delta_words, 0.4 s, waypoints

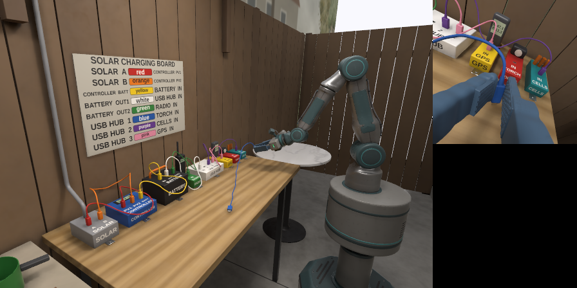R 223 394 1326, -78 41 47, 46 -13 88, 12. Base. Camera 513, 0 27 96, 100 0 0

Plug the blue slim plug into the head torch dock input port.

R left 46 down 2 away 64 tipaway 5 cw 15 tipleft 13 close 12 B500500500
